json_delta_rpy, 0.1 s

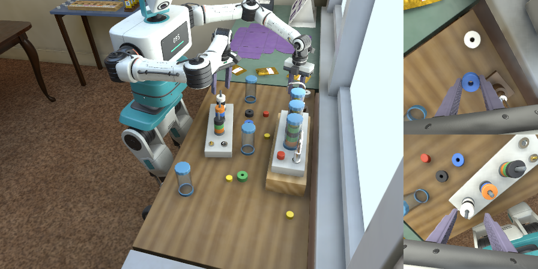R 288 95 173, -11 7 -99, -51 -86 0, 64. L 577 338 64, 1 0 -100, 97 -25 1, 41. Base. Camera 795 -985 946, -38 65 -66, 89 45 -7

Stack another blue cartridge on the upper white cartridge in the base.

{"right": {"position": {"x": 8.7, "y": -20.5, "z": 5.4}, "rotation": {"roll": -0.1, "pitch": -0.3, "yaw": 1.7}}, "left": {"position": {"x": -16.4, "y": -12.2, "z": 11.2}, "grip": 0.01}}
